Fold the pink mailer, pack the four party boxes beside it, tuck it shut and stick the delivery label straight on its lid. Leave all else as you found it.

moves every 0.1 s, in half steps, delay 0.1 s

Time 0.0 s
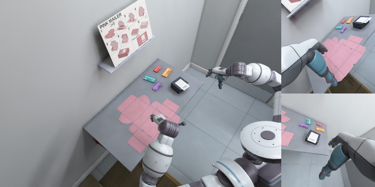C554 R633777481500600500452500588119t521486652i530630654m506630655e752768461 L523775381500600501549501413119t522514652i530370654m506370654e498783268

hold
B501502503
B504507510
B508514521
B512520531
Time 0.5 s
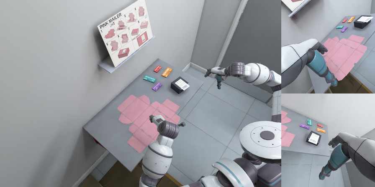C554 R628776481499600500451500587119t521486652i530630654m506630655e749768462 L520775378499600500550501414119t522514652i530370654m506370654e497783266

B515526540
B517531546
B519534550
B520535553
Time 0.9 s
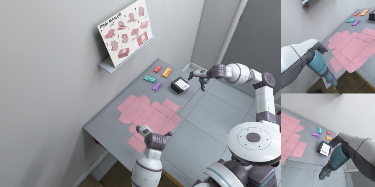C554 R592777474500600499440500580119t521486652i530630654m506630655e718768470 L498775359500600500561501421119t522514652i530370654m506370654e491783247

B519535553
B518534551
B517531547
B515527541
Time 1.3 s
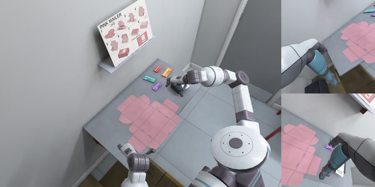C554 R549777458500600500428501570119t521486652i530630654m506630655e674768474 L474775330500600501572501431119t522514652i530370654m506370654e485783218

B512521533
B509515523
B505508513
hold
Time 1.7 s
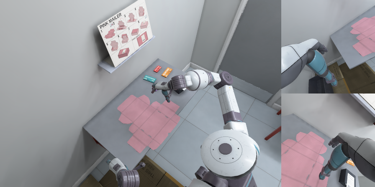C554 R527777447501600500423501563119t521486652i530630654m506630655e645768474 L463775313500600501578501437119t522514652i530370654m506370654e483783199

hold
hold
hold
hold
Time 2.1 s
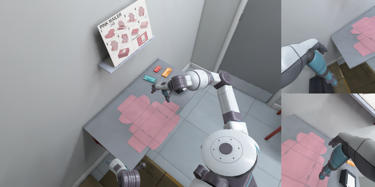C554 R527777447500600500422500563119t521486652i530630654m506630655e643768474 L463775312499600500578501438119t522514652i530370654m506370654e484783198

hold
hold
hold
hold
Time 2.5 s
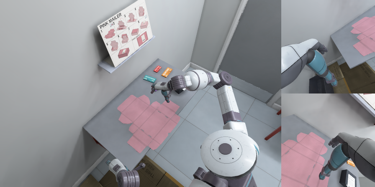C554 R526777446500600500422500563119t521486652i530630654m506630655e643768474 L463775312500600500578501438119t522514652i530370654m506370654e483783198

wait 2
R500502500
Re503496500 L500502500e505492496
Le507488493
Re506492499 Le510486490
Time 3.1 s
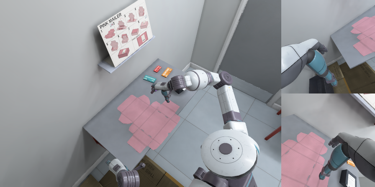C554 R526777446500600500422500563119t521486652i530630654m506630655e643768474 L463775312500600500579500438119t522514652i530370654m506370654e484782198

Le510484490
Re506488499 Le512480486
Re508486499 Le514476488
R500500500e508484499 Le515474486
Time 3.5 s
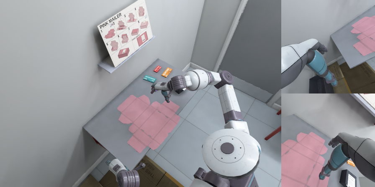C554 R526777446500600500422500563119t521486652i530630654m506630655e644766473 L463775312500600500579500438119t522514652i530370654m506370654e486779195

Re510482497 Le515472481
Re510482497 L500502500e517470483
Re510480497 Le517466483
Re511478498 Le518462481
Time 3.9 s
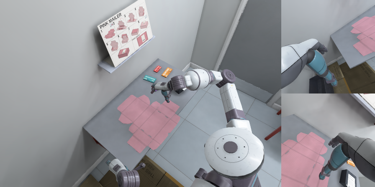C554 R526777446500600500422500563119t521486652i530630654m506630655e646762473 L463775312499600500578501438119t522514652i530370654m506370654e489773192

Re510480497 Le518462481
Re510478497 Le517462483
Re510478497 Le517462483
Re510478497 Le516462484
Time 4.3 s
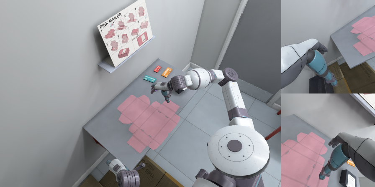C554 R526777446500600500422500563119t521486652i530630654m506630655e648757472 L463775312499600500578500438119t522514652i530370654m506370654e492765189

R499502502e510478497 L500502500e516462484
Re510476497 Le515462486
R500502500e510478497 Le514464488
Re510478497 Le512464489
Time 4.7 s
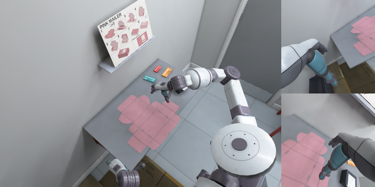C554 R526777446500600500422501563119t521486652i530630654m506630655e650752472 L462776312500600500578500438119t522514652i530370654m506370654e495757186

Re510476497 Le512462489
Re508474496 Le512462489
Re508474496 Le511462491
Re508474496 L501500498e511462491
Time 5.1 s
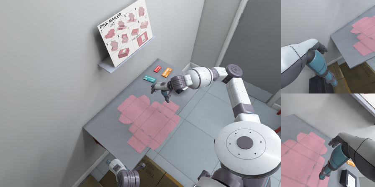C554 R526777446500600500422500563119t521486652i530630654m506630655e652747471 L463776312500600500578500438119t522514652i530370654m506370654e497749184

Re508474496 Le510464492
Re508474496 Le507468493
Re506476495 Le506470495
Re506476495 Le505470496
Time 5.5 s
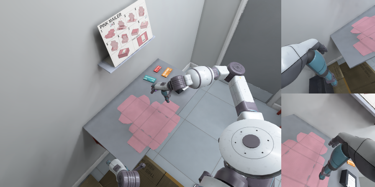C554 R526777446500600500422500563119t521486652i530630654m506630655e654741470 L463776312500600500578500438119t522514652i530370654m506370654e499741182

Re506476495 Le505470496
Re505476493 Le505472496
Re506476492 Le505472496
Re507470490 Le505468496
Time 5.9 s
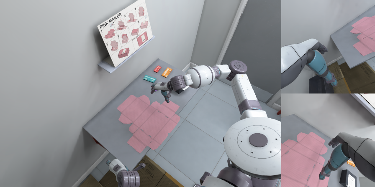C554 R526777446501600500422501563119t521486652i530630654m506630655e655736469 L463776312499600500578500438119t522514652i530370654m506370654e500735181

Re508464489 Le507464497
R500502500e506460487 Le507464497
R498500499e508460486 L503500500e506466499
R500500500e506466487 Le506470499
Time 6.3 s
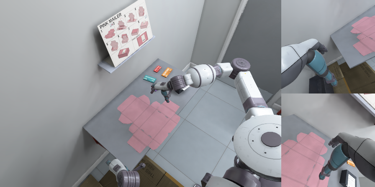C554 R526777446500600500422500563119t521486652i530630654m506630655e656728466 L463776312500600500578500438119t522514652i530370654m506370654e502728181

Re506472487 L500500500e506476499
Re505478489 L500500500e504482501
R497492500e504476491 Le506484499
Re503482492 L500498500
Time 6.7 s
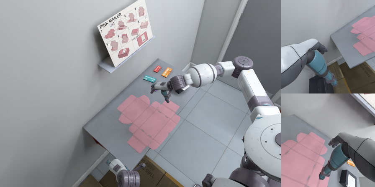C554 R526777446500600500422501563119t521486652i530630654m506630655e658722464 L463775312499600500578501438119t522514652i530370654m506370654e503723181

hold
R500494500e503488495 L500496500e503490500
R502496501e503490495 L500496500
Re505490496
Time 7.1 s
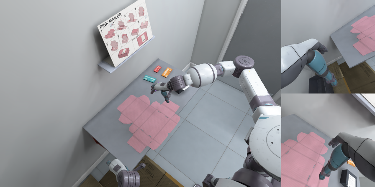C554 R526777446501600500422501563119t521486652i530630654m506630655e658719462 L463776312499600500578500438119t522514652i530370654m506370654e503721181

R503504500 L503504500
hold
hold
hold
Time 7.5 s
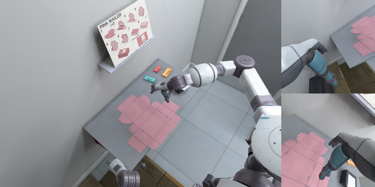C554 R526777446500600500422500563119t521486652i530630654m506630655e658718462 L463775312499600500578500438119t522514652i530370654m506370654e503720181

hold
R509500494476518520500t500502501i500498501m500498500 L488516528510498492500t500498501i500502501m500503500
R519502491451536539500t500505501i500497501 L475534556519496484500t500495501i500503501m500502500
R525508493439542542500t500501500i500499500m500499500 L472544571521496481500t500499500i500501500m500501500
R523506492437542541500t500502501i500497501m500496500 L471540573523496482500t500498501i500503501m500503500
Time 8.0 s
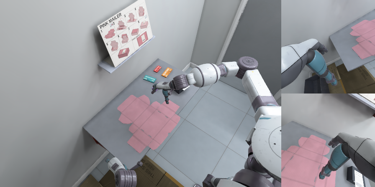C554 R527777444486598484431502572119t521489653i530628654m506629654e666722461 L460779318506600507579500439119t522511653i530372654m506372654e500723184

R522508489435542537500t500503500i500496500m500495500e584524485 L471544570523496482500t500496500i500505500m500505500
R520510485433542533500t500505501i500494500m500495500e576520485 L470544564523496482500t500494501i500506500m500505500
R520514482429540531500t500504500m500495500e568520484 L470546564523496482500t500494500m500505500
R520518482427538527500t500507501i500498500m500497500 L470546567523496482500t499495500i500504500m500505500
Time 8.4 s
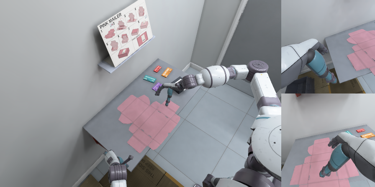C554 R530778441455577456450520585112t521492653i530623655m506625654e684728459 L456787332518596520580497440111t522508653i530377655m506375654e495731194

R520518482425538523500t500516502i500492502m500494500 L471544570523496482500i500504500m500505500
R519520479423536522500t500501500i500497500m500498500 L471544570523496482500t500496501i500504501m500502500
R517524475423534519500t500498499i500500499 L471548570523494482500t501486501i500510501m500505500
R518524474420534517500t500500499i500499500m500498500 L470548567523494482500t500497500i500502500m500503500
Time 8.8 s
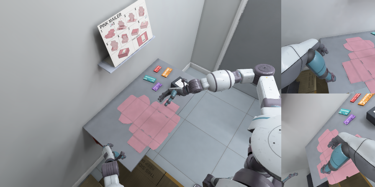C554 R533781435425531442469561573093t521504655i530616656m506619654e696733455 L449798349533587537581494442099t521501653i530383655m506381654e491742204

R518526471418532516500t500498499i500501500m500498500 L471542558519490479500t500499499i500501499m500505500
R517528468418528513500t500501500i500496500m500495500 L474538550513486475500t500501499i500501499m500505500e490534549
R519530467416526512500t500503500i500498499m500495500 L479532541505480469500t500497500m500505500
R517530465414526511500i500497500m500495500 L481526531496476463500t500496500i500505500m500505500
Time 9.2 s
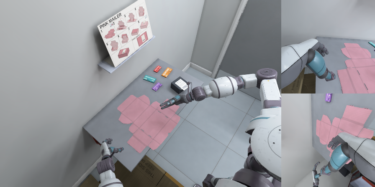C554 R536784430412493453473588539096t521501653i530617655m506617654e702739451 L445806361543576549583489445090t522496653i530387655m506386654e488751216

R518534461410524510500t500504500i500496500m500495500e507526490 L482524522491472460500t500496500i500505500m500505500
R516532460410522510500t500504500i500495500m500495500e493510500 L483520517490472459500t500494500i500505500m500502500
R515532461410520510500m500496500e487512501 L482518515490472459500t500485500i500510500m500505500
R515538454408516509500t500504500i500495500m500496500 L486522512487472459500t500499500i500502500m500503500
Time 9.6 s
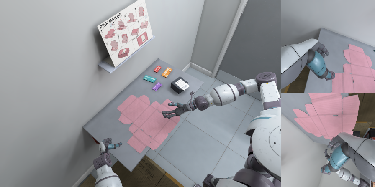C554 R539789424408464486466592482086t521504653i530612655m506611654e704745449 L441811368553564556584463461079t522492653i530393654m506392654e486754226

R514532456407514511500t500504500i500495500m500496500 L485512514487472459500t499500500i500503500m500505500
R515534457404514511500i500495500m500496500 L488514511485472458500t500499500i500502500m500501500
R517536455403514513500t500504500i500496500m500497500 L491518509484472457500t501487499i500509500m500503500
R515536457405512514500t500504500i500496500m500496500 L488512506484472460500t500499500i500502500
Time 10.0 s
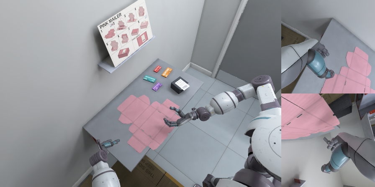C554 R543797416413462531452551428075t522509653i530605655m506605654e701753447 L438815371560549564571431486068t521486654i530399655m506397654e485756234

R515538457405512517500t500504500 L490514508484472460500t499500500i500503500m500505500
R516538460404512518500t500504500i500496500m500496500e482564477 L491514506486476461500t499502500m500505500e491496538
R516540460405512521500t500504500m500496500e481566472 L494508505490486476500t500498500i500502500m500501500e493496527
R515540461407514525500t500504500i500496500m500496500e482572466 Lt501492499i500505499m500501499
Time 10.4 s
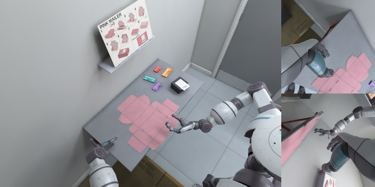C554 R547806408421486560442486420067t522514653i530601655m506601654e698765443 L436818373559538571547412507059t521481653i530403655m506401655e483757242

R518542461407514528500t500504500i500496500m500496500e484578457 Lt500499500i501500500m500502500
R518546461409514529500t500504500i500496500m500496500e486580451 L503500500500500500500t500501500i500499500
R518546461411516533500t500504500i500496500e486584444
R518546464414520535500t500504500i500496500m500496500e484586435 L500498500t500502500
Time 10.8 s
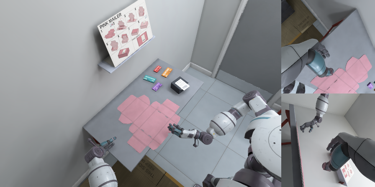C554 R551815401427513567444434451058t522518653i530596655m506596654e695781434 L436818374559537572544411510053t522477653i530406654m506403654e483757244

R518550464418522538500t500504500e486586426
R515554464428522540500i500498500m500499500e485584421
R504570476465514536500t500508499i500494499m500497499e473572430
R495582487502506528500t500501500i500499500m500499500e462558446
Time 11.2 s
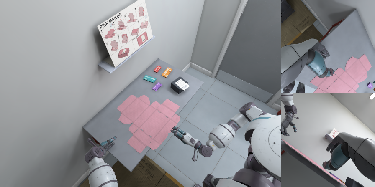C554 R555828392428536560468407517049t522523653i530592655m506592654e692798420 L436818374559537572544411510056t521480653i530404654m506404654e483756243

R491556496513502516500t500502500i500499500m500499500
Rt500498500i500503500
hold
R500500500500500500500i500501500
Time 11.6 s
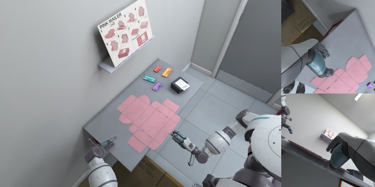C554 R554839391425524562482403515044t522526653i530590654m506591654e686806413 L436818374559537572544411510056t521480653i530404654m506404654e483757243

hold
R500500500
R496500502t500502500i500499500m500499500
R481502516m499500500
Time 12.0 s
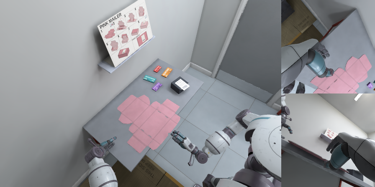C554 R554839391425524562482403515046t522525653i530591654m506591654e686806413 L436818373559537572544411510056t521480653i530404654m506404654e483757243

R464504531t500507499i500496500m500498500
R456504538t500502500i500498500m500498500
R458506536t500503500i500496500m500495500
R459502535t500502500i500496500
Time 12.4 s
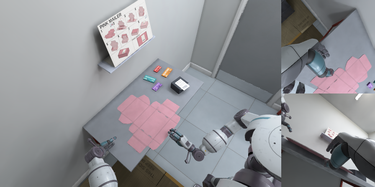C554 R548840396425523562482403515039t522529653i530588654m506589654e682807413 L436818374559537572544411510056t521480653i530404654m506404654e483757243

R462500530t500503500m500496500e473498510
R479500517t500501500i500499500m500499500
R494500505t500507499i500496499m500498499
R500500500t500499500i500499500m500499500
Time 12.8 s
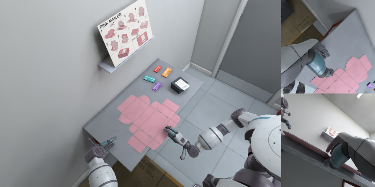C554 R540840402425523562482403515033t522531653i530585654m506585654e677806415 L436818374559537572544411510056t521480653i530404654m506404654e483757243

Rt500502501i500498501m500497501
Rt499501501i500498501m500497501
Rt500503500i500496500m500495500
Rt500505500i500494500m500494500
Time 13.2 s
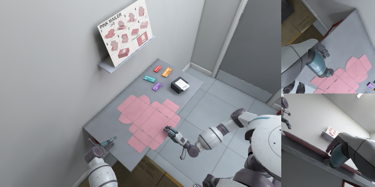C554 R540840402425524562482403515028t522534653i530582655m506582655e677806415 L436818374559537572544411510056t521480653i530404654m506404654e483757243

Rt500505500i500494500m500495500
Ri500495500m500495500
Rt500504500i500494500m500494500
Rt500504500i500494500m500495500
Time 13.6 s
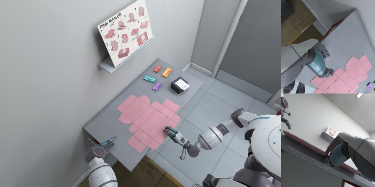C554 R540840402425524562482403515016t522539653i530575655m506576655e677806415 L436818374559537572544411510056t521480653i530404654m506404654e483757243

Rt500505500i500494500m500494500
Rt500505500i500494500m500494500
Rt499500500i500494500m500494500
Rt500504499i500496499m500499499
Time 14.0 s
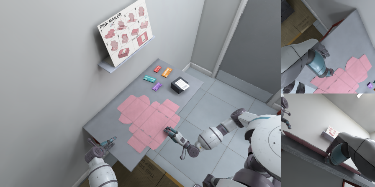C554 R540840402425524562482403515004t522544653i530568655m506568655e677806415 L436818374559537572544411510056t521480653i530404654m506404654e483757243

Rt501515495i500491496m500498498
Rt503526490i500487493m501495496
Rt503527489i499484492m501493496
Rt503527489i499482492m501491496
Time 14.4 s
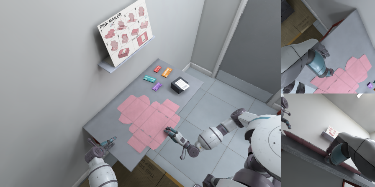C554 R540840402425524562482403515000t522546653i530565654m506566654e677806415 L436818374559537572544411510056t521480653i530404654m506404654e483757243

Rt503526490
hold
hold
R491476484503500502500
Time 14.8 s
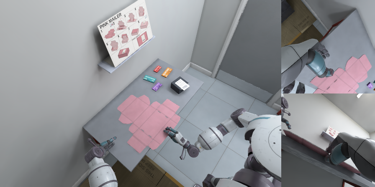C554 R540840402425523562482403515000t523547653i532565654m506566654e677806415 L436818374559537572544411510056t521480653i530404654m506404654e483757243

R483452469507500507500
R479442461508500510500
R479444461508500510500
R479442461508498510500e473506496
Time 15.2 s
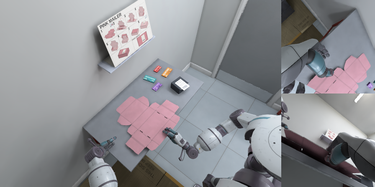C554 R537832397424518563487402512000t523548652i532565654m506566654e675808414 L436818374559537572544411510056t521480653i530404654m506404654e483757243

R478442462508498510500e472504498
R478442462509498511500e470506494
R479444463509500511500e471508492
R480444462509500511500e470508494
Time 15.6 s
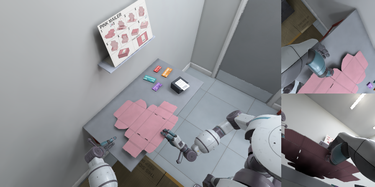C554 R532819389423508563494400506000t523549652i532565655m506566654e669810412 L436818374559537572544411510056t521480653i530404654m506404654e483757243

R479446463508498510500t502524490i497481491m500490494
R486466478505498506500
hold
R502500501502500501500
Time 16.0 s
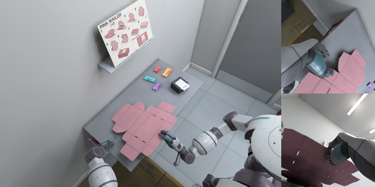C554 R528809382423501563500400501000t523549652i534565655m506567655e664811411 L436818373559537572544411510056t521480653i530404654m506404654e483757243

R502500501
L503502502500500497500t500498500i500501500m500502500
L517514507494494481500m500501500
L531526515489488463500t500493500i500504500m500502500
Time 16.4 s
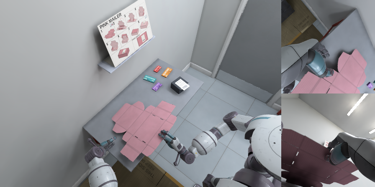C554 R528808382423500563500400500000t523549652i535565654m506567655e664811411 L436818374559537572543410510055t521480653i530404654m506404654e483757244

Rt503524490i494481491m501488494 L541530521487486456500t500498500i500502500m500503500
L542526527487488459500t500496500i500504500m500505500
L544518535489490468500t500497500i500504500m500505500
L545514544491494474500t500496500i500504500m500505500
